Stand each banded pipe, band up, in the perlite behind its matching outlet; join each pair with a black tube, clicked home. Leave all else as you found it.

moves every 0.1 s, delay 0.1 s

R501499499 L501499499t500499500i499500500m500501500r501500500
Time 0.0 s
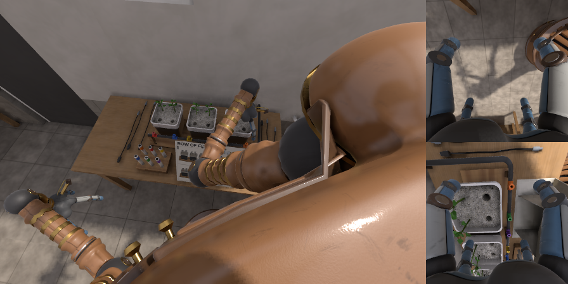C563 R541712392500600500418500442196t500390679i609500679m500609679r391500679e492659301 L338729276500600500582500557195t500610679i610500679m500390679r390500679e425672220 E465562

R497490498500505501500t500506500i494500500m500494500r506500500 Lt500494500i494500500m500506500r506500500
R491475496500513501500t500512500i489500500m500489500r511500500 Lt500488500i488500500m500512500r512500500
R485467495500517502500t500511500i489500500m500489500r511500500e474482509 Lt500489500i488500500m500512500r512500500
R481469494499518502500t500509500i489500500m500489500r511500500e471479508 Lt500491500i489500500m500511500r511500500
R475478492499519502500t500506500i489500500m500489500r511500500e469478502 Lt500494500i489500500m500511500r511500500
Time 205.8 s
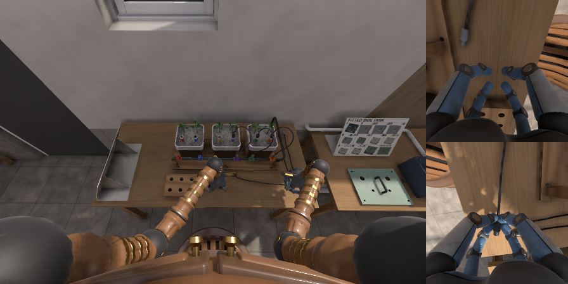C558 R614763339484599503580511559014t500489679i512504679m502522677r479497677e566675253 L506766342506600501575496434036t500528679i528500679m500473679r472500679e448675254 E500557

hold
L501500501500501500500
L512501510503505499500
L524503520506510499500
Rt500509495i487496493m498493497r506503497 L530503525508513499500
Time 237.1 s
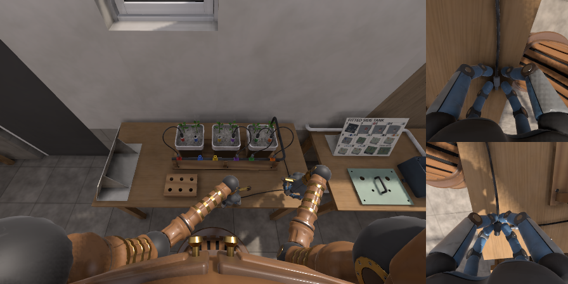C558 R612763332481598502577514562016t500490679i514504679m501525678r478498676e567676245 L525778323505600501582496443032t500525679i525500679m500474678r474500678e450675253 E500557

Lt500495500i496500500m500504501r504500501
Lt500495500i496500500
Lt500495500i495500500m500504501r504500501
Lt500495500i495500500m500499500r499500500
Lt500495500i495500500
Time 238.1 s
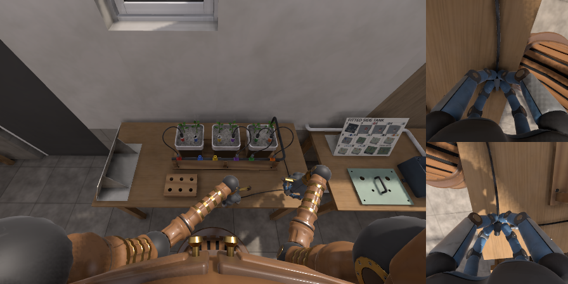C558 R612763331480598502577514562016t500490679i514504679m501526678r478498676e567676245 L525778323506600501582496443015t500514678i514499679m500479678r479501678e450675253 E500557

Lt500473481i462501469m499536474r536498474
R496493499 L498495498500499500500t500476483i465502473m497530479r529497479
R492483499501501500500 L500484499t500475483i464502472m497530478
R484476501502502502500 L497476501502499498500t500475482i463502471m497531477r530496478
R473475505504504505500t500508496m499492496r505502498 L489475503503497495500
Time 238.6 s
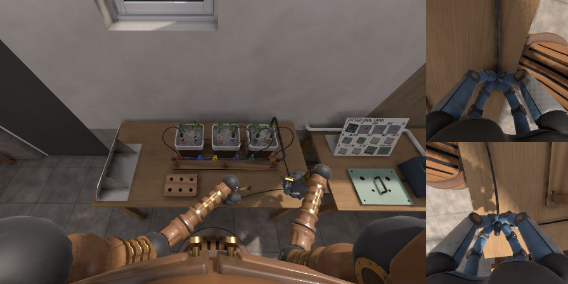C558 R609758331480598503578514561016t500490679i514504679m501526678r478498676e567676242 L525773323506600502583496444006t500511678i512498678m503486675r487504675e449675252 E500557

R463478508506506508500t500508495i487496493m499490495r506502497e505499478 L480477505504495492500r530496477
R455480511508508510500t500509495i486496492m499489495r507502497 L473477507505495490500
R451481512510509512500t500510495i485496492m499488495r508501497 L469479508504495490500
R450481512511509512500 L468479509503494489500e474498476
R451482511511509512500 L468480509503494488500
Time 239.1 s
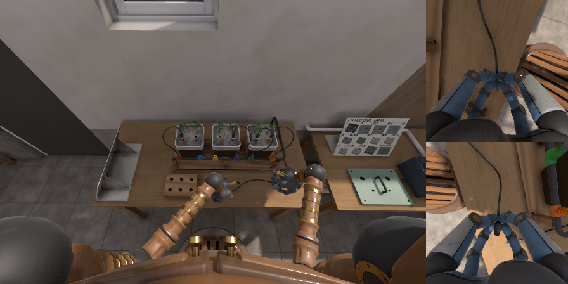C558 R587746338467592519583519552016t500490679i514504679m501525678r479498676e570675230 L514761327522597510586486451006t500511677i513498678m503486675r487504675e437676240 E500557

R450482511511509512500t500510494r508502496 L468480509503495488500
R450482511511510512500 L467479509502495488500
R450482512511510513500 L468479508502495488500
R450482512511509513500 L468480508502495489500
R450483511512509512500 L468480509502494489500
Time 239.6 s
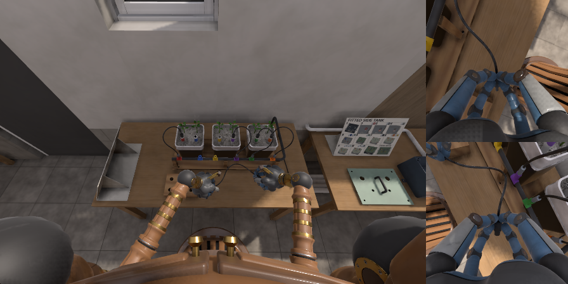C558 R560737345454578542586528542015t500490679i514504679m502525678r480498676e569672216 L498749332541589517585469458006t500511677i513498678m503486675r487504675e427674227 E500557

R450482512512509512500 L469480509503493489500
R450483512512509512500 L470480508504492489500
R450483512512509512500 L470481508504492489500
R450482513511508512500 L469483508505491490500e491494483
R452482515511508512500 L469486509506490491500
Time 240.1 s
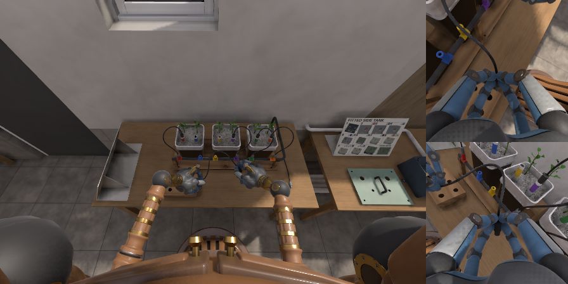C558 R532727353448557564585539534015t500491679i514504679m502525678r480498676e566669206 L482738338555578529583454467006t500511677i513498678m504486675r487504675e422671217 E500557

R454481518511508512500 L469487510506490492500
R455481521510508511500 L469488510507489493500
R456480525509509511500 L469489511508488494500
R457479526509509512500 L469489510508487494500
R458478527509508511500 L470489510509488494500
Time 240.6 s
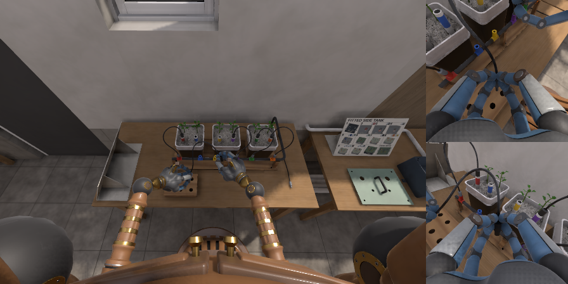C558 R508715365450534580581552529015t500491679i514504679m502525678r480498676e562670208 L465731345557565550581446478006t500511677i513498678m504486675r487503675e421668208 E500557

R458480526508508511500 L471489510510488495500e499494485
R457479526508508511500 L471489510510487495500e500494486
R458481528508509511500 L470489510509488495500e502495489
R462485531507509511500 L470489511509488494500e503497492
R469493535507508510500e499507553 L472489511509489494500
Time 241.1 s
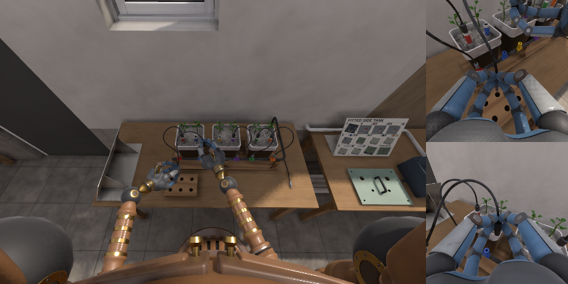C558 R485704381458512590573564525015t500491679i514504679m502525678r480498676e558674223 L448725352549550572579441487006t500511677i513498678m504486675r487503675e421665201 E500557

R476503539507508509500e498505559 L474490509508491494500
R484508536506506507500 L480491507507494495500
R491510527504503505500 L489495504504496497500
R495509516 L496497501502498499500
R498506507500501500500
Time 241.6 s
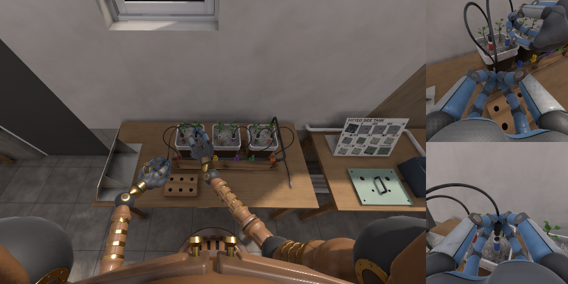C558 R475707398467497594566571525015t500491679i514504679m502525678r480498676e556676249 L437720356543537582575435490006t500511677i513498678m504485675r487503675e423665199 E500557

R501502502t500508496i487496493m498490496r506502498
R502500500500500500500t500507496i489496494m498492496r504502498
R502499500
Rt500507496
hold
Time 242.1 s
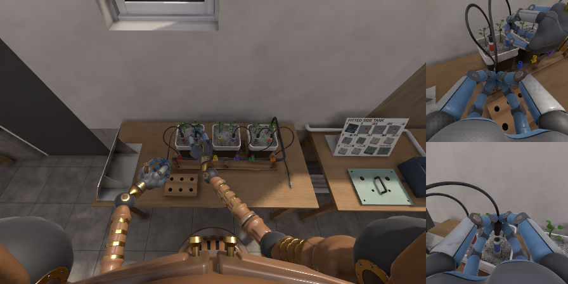C558 R475708400468497595566571525016t500490679i514504679m501526678r479499676e555675254 L437720356543537583575435490006t500511677i513498678m504486675r487503675e423665199 E500557

R501499499
hold
R502499498 L502498499
hold
R502499499
hold
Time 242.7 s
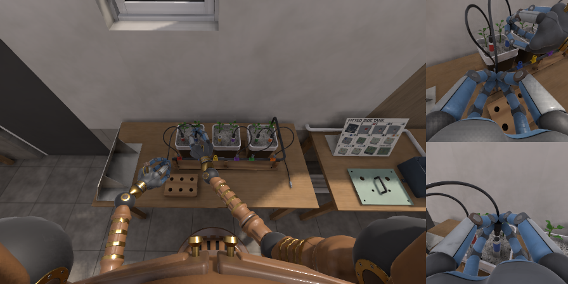C558 R475708399468497595566571525016t500491679i514504679m501526678r479499676e555675253 L437720356543537582575435490006t500511677i513498678m504486675r487503675e423665199 E500557

hold
R500503499500500499500t500508495i486496492m499489495r506501497
R500507498501500498500t500513493i480495489m499484492r512501494
R500509498501500498500t500513492i479495488m499483491r513501493
R500511499500500498500m499483491
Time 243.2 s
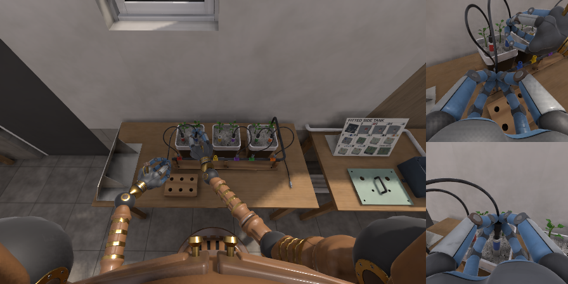C558 R475710399467497595568569525015t500491679i513504679m502525678r480498676e555675254 L437720356543537582575435490006t500511677i513498678m504486675r487503675e423665199 E500557

R500511499500500499500
R501511499
R501512499t500514492i479496487m497485492r510504494
R500513498t500515491i477496485m497482491r513504493
R501512497t500517489i474496483m496480489r515504491
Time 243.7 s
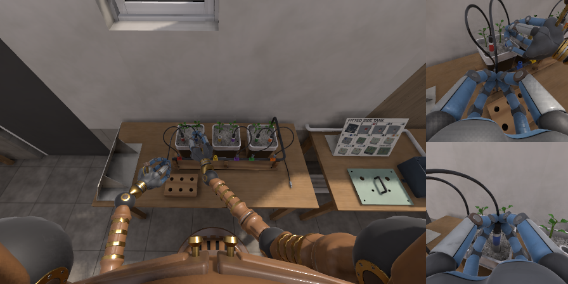C558 R474715400468496595568568526011t500491679i513504679m504522676r483496674e554675257 L437720356543537583575435490006t500511677i513498678m504486675r487503675e423665200 E500557

R501512497t500518489i473496482m496480489
R501509496r515504491
R502509495t500519488
R502509495
hold
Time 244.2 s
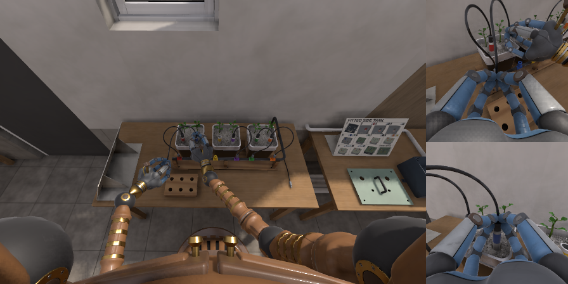C558 R474716400468496595568568526011t500491679i513504679m505521676r484495674e554675259 L437720357543537583575435490006t500511677i513498678m504486675r487503675e423665200 E500557

R502509496
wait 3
R501507496t500515490i477496484m496483490r512504493
R501506496t500501495i492496492m496493496r502504498
R502504496t500484501i511496498m496505501r490504503
R503502494t500481501i517497500m496510503r486504505
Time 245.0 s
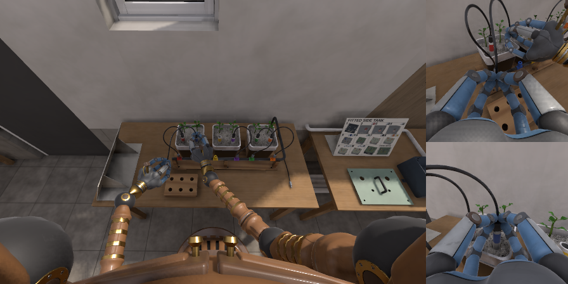C558 R475716399468496595568568526013t500488678i514502678m505520676r483494674e554675257 L437720357543537582575435490006t500511677i512498678m504485675r487503675e423665200 E500557

R505498486t500482501i517498501m495511504r485505506
R508492479t500491500i511500502r490503503
R511491470499500500500t500498500i504500501m499502501r497501501 L502499498
R514492463498499499500 L505499499501499500500
R518495457496498499500i499500500r502500500 L514500502502498500500
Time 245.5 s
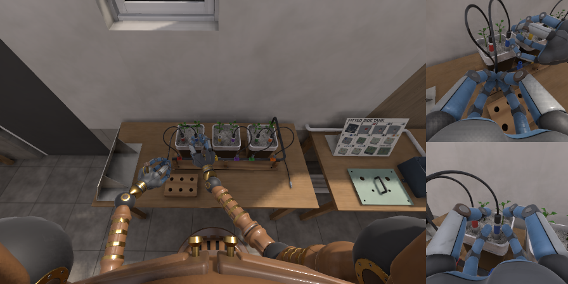C558 R478715388467500594569568524042t500469679i531500679m500531679r468500679e557676245 L437720356543537583575435490006t500511677i513498678m504485675r487503675e423665199 E500557

R522497455494498499500 L524500504503496501500
R529498458493497500500 L535498507505492503500
R536499464493495500500 L544496509506488504500
R544501472492495498500 L548496510507485503500
R548501479491496497500 L547496510508484501500
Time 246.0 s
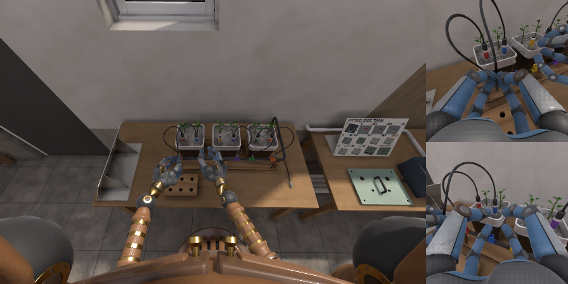C558 R494714367461513591569570520041t500470679i530500679m500530679r470500679e566673217 L454719361529531591579438496006t500511677i512498678m504486675r487503675e429665198 E500557

R539500486493497497500 L535499508508489499500
R525500491495498497500 L522501505506494498500e476504515
R517501493495499497500 L516504504505496497500e475504517
R517501493495500497500 L514504504505496496500e485505517
R519500493495500497500 L515503504505497497500e493506517
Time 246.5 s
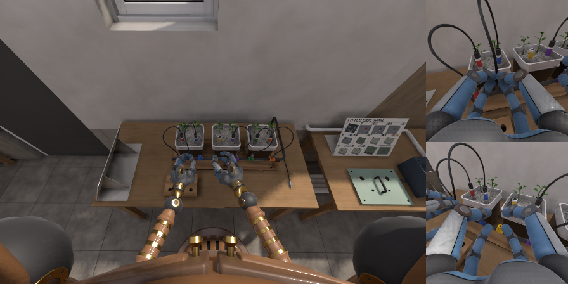C558 R510715360458527587572568514041t500470679i530500679m500530679r470500679e576668206 L468719365514519597577436501006t500511677i512498678m504486675r487503675e429668203 E500557

R529500489492500496500 L521508507507498496500e495508525
R543500484488500493500 L526514513510499494500e496511538
R549501481486501492500 L524518519510500495500
R550501481485502493500 L516520524509501497500
R548502482486502495500e501494488 L508519520506501498500
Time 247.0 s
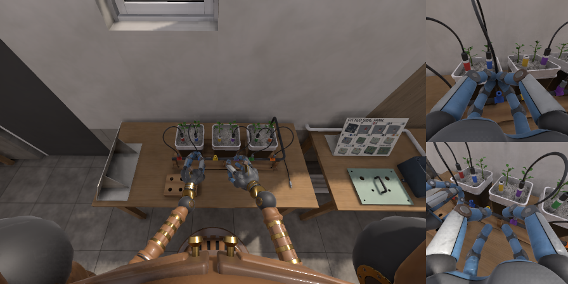C558 R530716352463548580579561501041t500470679i530500679m500530679r470500679e574664196 L479725372513502599571430492006t500511677i512498678m503486675r487504675e426672220 E500557

R546502483487501496500e507495493 L503515511502500499500
R537501486490500497500e507497497 L500509504500499500500
R524500490494500498500e505499499 L500504500
R512500494497500498500
R504499498498500499500
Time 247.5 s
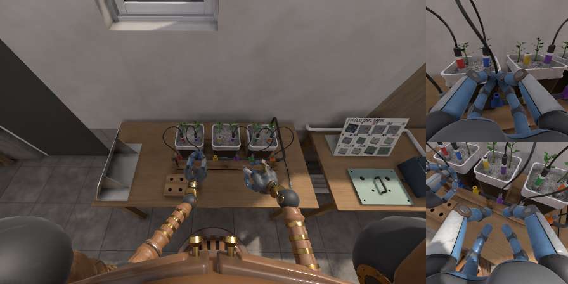C558 R550718345467563570583555489041t500470679i530500679m500530679r470500679e577662192 L480731377513498599571430489006t500511677i512498678m503486675r487504675e429675231 E500557

hold
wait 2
L500499499
R499500499
R498500499 L499499499
hold
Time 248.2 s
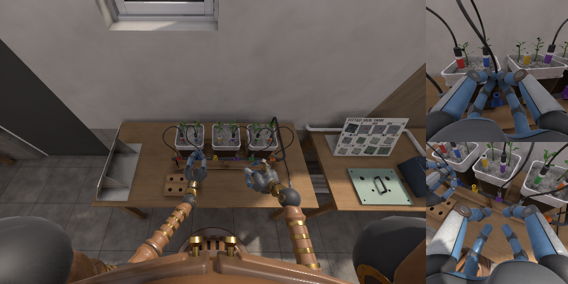C558 R550718345468564569583554488041t500470679i530500679m500530679r470500679e577662192 L480731377513498599571430490006t500511677i512498678m504486675r487504675e429675231 E500557

hold
hold
L499503499501500500500
L499507500502500500500
L500510500502500500500
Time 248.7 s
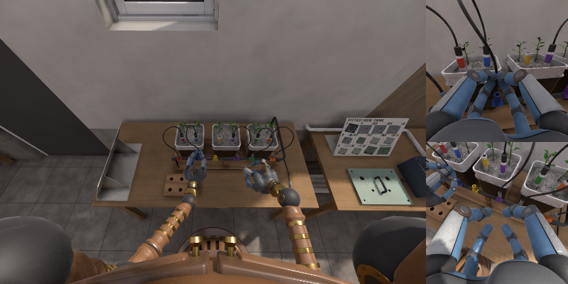C558 R550718345468564569583554489041t500470679i530500679m500530679r470500679e577662192 L480732377513497599571430489006t500511677i512498678m504486675r487504675e430675232 E500557

L500511500
L499512500
L500511499
L500512499500500500500
L499514499
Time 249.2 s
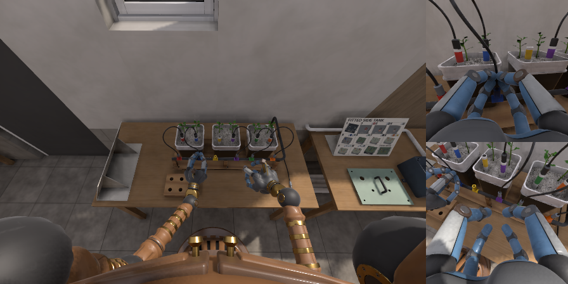C558 R550718345468564569583554489041t500470679i530500679m500530679r470500679e577662193 L480738378513496599570430488006t500511677i512498678m504486675r487504675e432675236 E500557

L499513498
L499512497
L499509497
L499509496
L498509495
hold
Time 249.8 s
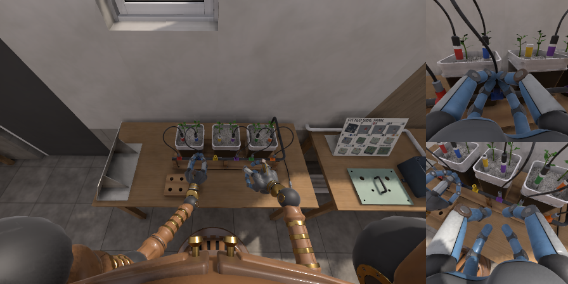C558 R550718345468564569583554489041t500470679i530500679m500530679r470500679e577662193 L480740378512494599570430487006t500512677i512499678m504486675r487504675e434676240 E500557

L498509495
hold
hold
R517509493496503497500t500502500i499500500m500497500r502500500 L498507495r529496477
R535519486492507495500t500503499i497500499m500496498r505500498 L498506495t500482487i471501478m496523484r522496484
R543523483492510493500t500508497i489500496m500488495r512500495 L498504494t500499496i493501492m496504496r504496496
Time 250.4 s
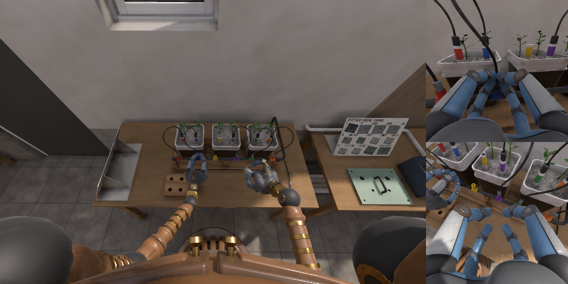C558 R553719344470566568584552486040t500470679i530500679m500530679r470500679e576662192 L480739378512494599570430487006t500512677i512499678m504486675r487504675e434676239 E500557

R543524483492512491500t500501500i499500500m500499500r501500500e486498494 L498502492t500515501i513501500m496487503r486496503
R543524487491514490500i501500501r497500501e483502501 L497500484t500517501i518501501m496483504r482496504
R543523491490515491500 L496495476t500517503i521500504m496481505r481495505
R544523497489514493500m500503501r497500501 L494491469t500507502i511500503m499491503r491498503
R545524502487513495500 L491489463t500502501i503500501m500498501r498499501
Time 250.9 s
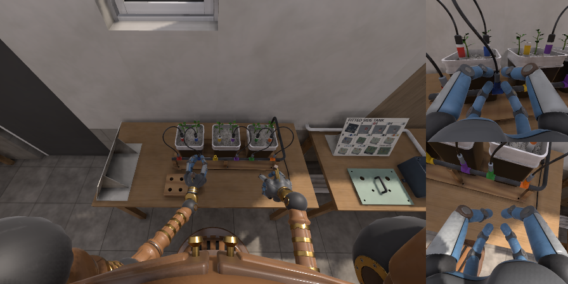C558 R578733336495580560584536459034t500473679i527500678m500526679r473500678e568662191 L479739371513496599571430488037t500528678i528500678m500472678r471501678e430675233 E500557

R546525507485512497500 L486488460
R547524510484510500500 L483487460
R546522514484507502500e504519560 L485489468i499500500
R544521517484504504500e508516566 L488493478
R539520520486502505500 L494496489
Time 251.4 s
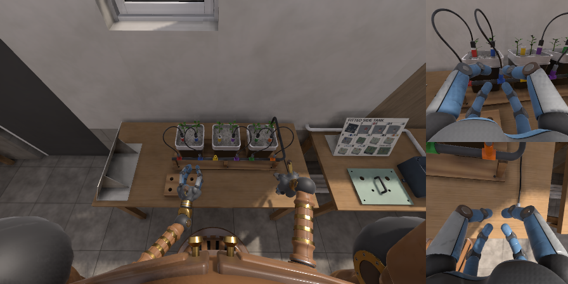C558 R603747339507593537575520437036t500473679i527500679m500528679r472500679e566672215 L472733352513497599570430489041t500531679i531500679m500470679r469499679e419670215 E500557

R536518521487501504500 L498498496
R534519520488501503500
R532523519488502502500
R525524515489502501500
R514520509492502499500
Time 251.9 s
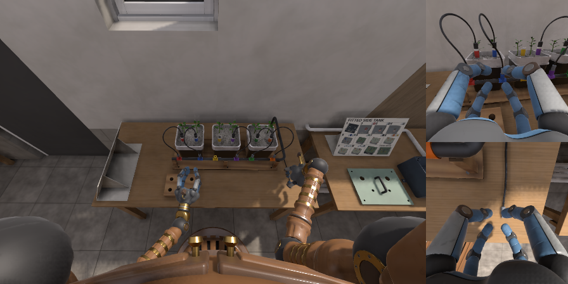C558 R623760349499599514572510432036t500472679i527500679m500528679r472500679e567675253 L470732349513496599571430488041t500531679i530500679m500470679r469499679e417669212 E500557

R505513503496502498500
R501505500498501498500
hold
hold
hold
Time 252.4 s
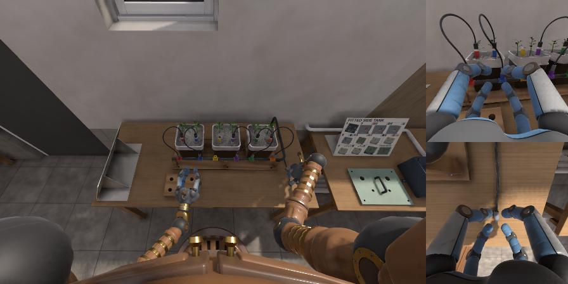C558 R627766351500600505571504429036t500472679i527500679m500528679r472500679e567674265 L470732348513496599571430488041t500531679i530500679m500470679r469499679e417669212 E500557

hold
hold
R500500500 L499500499
hold
hold
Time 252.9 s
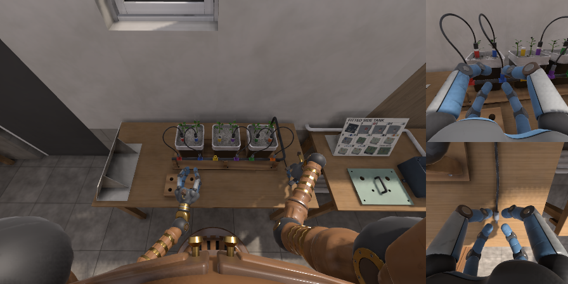C558 R627766351500600505571504429036t500472679i527500679m500528679r472500679e567674265 L470732349513496599571430488041t500531679i530500679m500470679r469499679e417669212 E500557

R499506499501500500500
R499513498
R499516498
R499515499
R499515499
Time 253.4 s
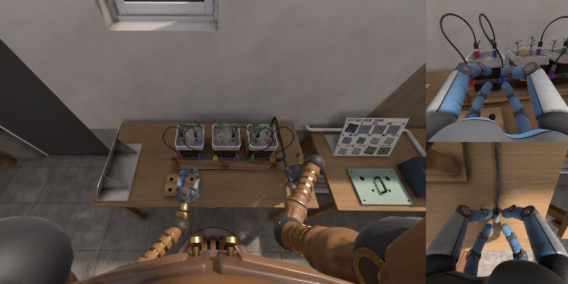C558 R627771351500600506571504429036t500472679i527500679m500528679r472500679e568674266 L470732349513496599571430488041t500531679i530500679m500470679r469499679e417669212 E500557

R499514498
R500510499
R500505499
hold
hold
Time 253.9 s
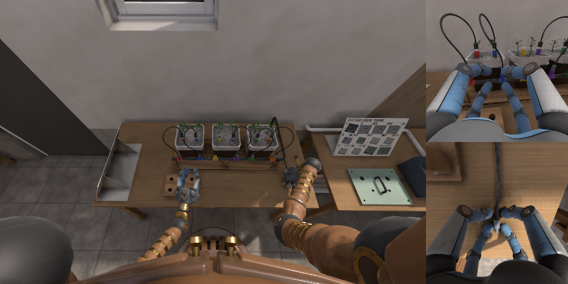C558 R627778351500600506571504429035t500472679i527500679m499527678r473500678e568673268 L470732349513496599570430488041t500531679i530500679m500470679r469499679e417669212 E500557

L500500500
Rm501501501
Rt500503500i498500500m501498500r502500500
Rt500505500i496500500m501496500r504500500
Rt500505500i495500500
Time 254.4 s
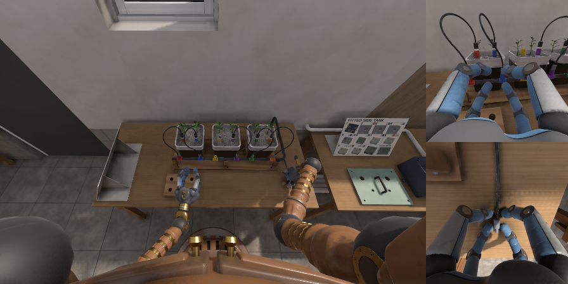C558 R627778351500600506571504429033t500474679i527500679m500527678r473500678e568673268 L470732349513496599570430488041t500531679i530500679m500470679r469499679e417669213 E500557

Rt500505500i495500500m500496501r504500501
Rt500505500i495500500m500496501r504500501
Rt500505500i495500500m500496501r504500501
Rt500505500i495500500m500495500r505500500
Rt500505500i495500500m500500499r500500499
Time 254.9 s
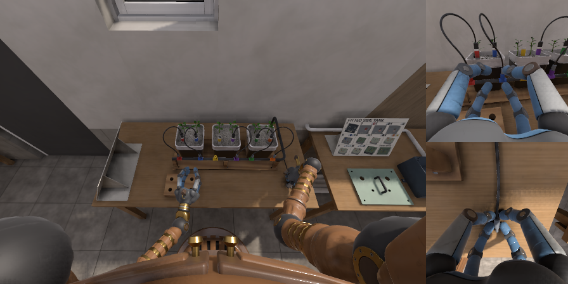C558 R627777351500600506571504429020t500482679i520500679m500521679r479500679e568673268 L471732349513496599570430488041t500531679i530500679m500470679r469499679e417669213 E500557

Rt500505500i495500500m499501499r499501499
Rt500505500i495500500
Rt500500499i494500499
Rt500499499i493499499
Rt500502499i497499499
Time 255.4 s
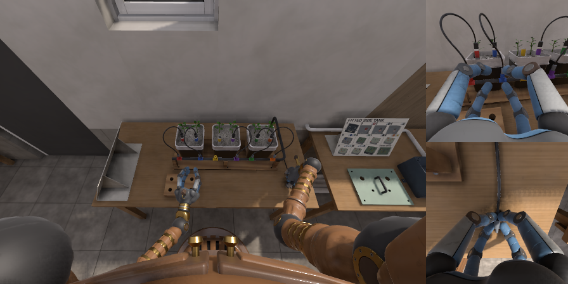C558 R627778351500600506571504429017t500486679i515500680m500522679r478500679e568673268 L470732349513496599570430488041t500531679i530500679m500470679r469499679e417669212 E500557

Rt500513494i483500490m500485492r515500492
R499502498t500523486i470500477m500471481r530500481
Rt500529480i460499468m500463473r538500473
R500499498i462498468r532502476
R500488497501500500500i462497469m498468477r530503478 L500501498497503503500
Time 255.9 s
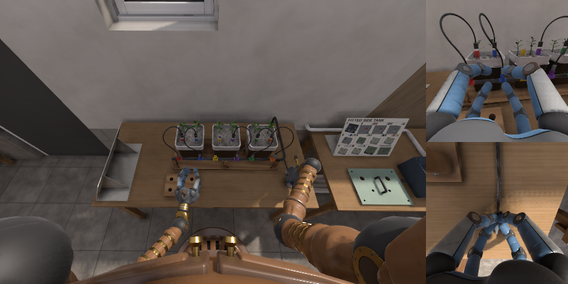C558 R627778351500600506571504429006t500490678i512503678m503515675r486496674e568673267 L470732349513496599570430488041t500531679i530500679m500470679r469499679e417669212 E500557

R500474496502500500500 L500503497494505506500
R499463490506500500500r529504478 L500504496493506508500
R499457485510500500500 L500504496493507509500
R500453479513500501500 L500504496492507509500
R500450477515500501500 L500504496492506508500
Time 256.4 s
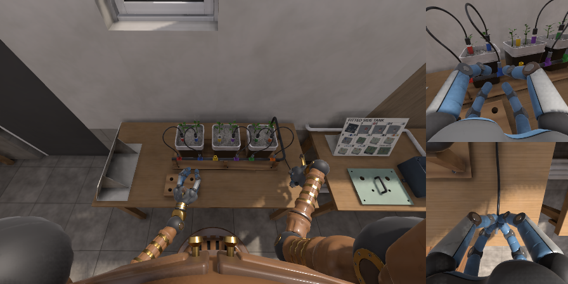C558 R627761347501598517571512430006t500490677i512503678m503515675r487496674e567675253 L471735348522509597578439488041t500531679i530500679m500470679r469499679e413667208 E500557

R500450476515500501500 L501504497492506508500
R500450476516500501500 L501504497491507509500
R500450476516499502500 L501505497491507509500
R500449476516499502500e496490450 L501504497492506508500
R500449476516500501500e495488452 L501504497492506508500
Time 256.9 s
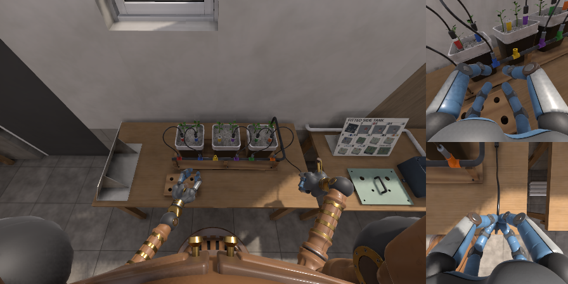C558 R627733336500590544571532437005t500491677i511503678m503516675r487496674e565674224 L472738346530529591586450487041t500531679i530500679m500470679r469499679e413664203 E500557

R500450477517500501500 L501504497491506508500
R500450477517499501500 L501505498491506508500
R499450478516498501500 L501505498491506508500
R495450483513495502500 L501504498491506508500
R491451488510491502500e501494485 L502504498491507508500
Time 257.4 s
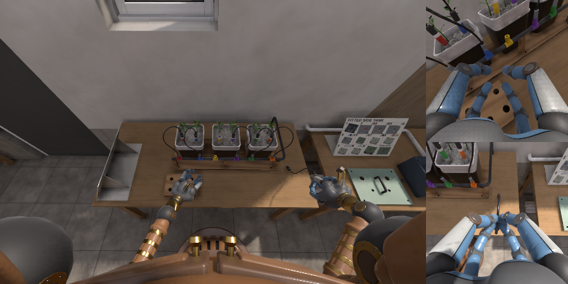C558 R627706325498574568571549449005t500491677i511503678m503516675r487496674e560667201 L473742345534548581591461484041t500531679i530500679m500470679r469499679e422664198 E500557

R482455496507486502500e509498494 L502505499491507508500
R473461502505483502500e512501502 L501505499492507508500
R463471505504481502500e511501503 L501505499491507507500
R455482506503480502500e510499500 L501505499491507507500e509504509
R450491507503480502500e509498498 L500505499491507507500e507505511
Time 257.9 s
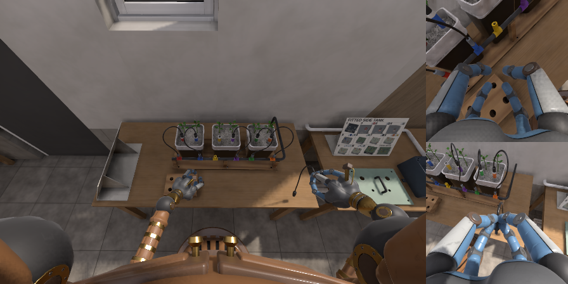C558 R612685324476566571580555476005t500491677i511503678m503516675r487496674e563665197 L474745344536565567593472477041t500531679i530500679m500470679r469499679e428666199 E500557

R448497506503481502500 L501505498491507507500
R447501506503481502500 L501505498492507507500
R447502506503480501500 L501504499492508507500
R447502506502480501500 L501505498491508508500
R447502507502481501500 L502505499491508508500
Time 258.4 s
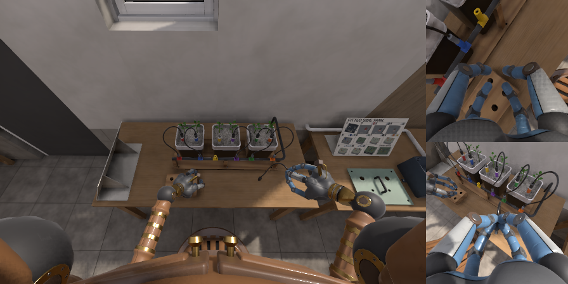C558 R583685327451562561582557508005t500491677i511504678m503516675r487496674e567665196 L475748342534579552593481468041t500531679i530500679m500470679r469499679e430669206 E500557

R448502507503481501500 L502506499492508507500
R448502506503481500500 L501506499492508507500
R447502506502481500500e512505516 L501506498491508508500
R449504506502482500500e512507520 L502504499492508508500
R460510506501484499500e508508521 L503504499492508508500
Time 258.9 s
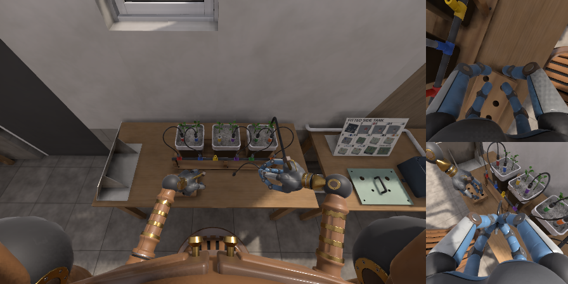C558 R554687330432560543574556538005t500491677i511504678m503516675r486496674e573667202 L476752341528590534589488456041t500531679i530500679m500470679r469499679e432672216 E500557

R474519504500486497500 L502505498491508508500
R494530503499490495500 L502505498492508508500
R510541502498494493500 L502506498492508508500
R521544502497496492500 L503505497492508508500
R528543502497496490500 L503505498492508508500
